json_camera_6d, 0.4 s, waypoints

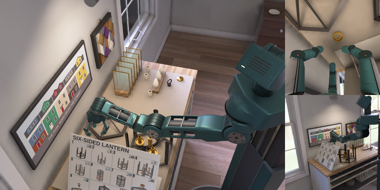R -241 182 1443, -14 77 62, 26 63 -73, 56, tips 0 -36 152, 32 18 153, -32 18 152. Base. Camera 2116, -3 -70 -71
{"arm": {"position": [-0.241, 0.182, 1.443], "rotation": [0.957, -0.060, 0.285, 0.257, 0.634, -0.730], "gripper": 0.056, "thumb": [0.000, -0.036, 0.152], "index": [0.032, 0.018, 0.153], "middle": [-0.032, 0.018, 0.152]}, "base": [0.000, 0.000, 0.000]}

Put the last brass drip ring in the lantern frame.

{"arm": {"position": [-0.231, 0.216, 1.459], "rotation": [0.777, -0.431, 0.458, 0.629, 0.533, -0.566], "gripper": 0.056, "thumb": [0.000, -0.036, 0.152], "index": [0.032, 0.018, 0.153], "middle": [-0.032, 0.018, 0.152]}, "base": [0.000, 0.000, 0.000]}
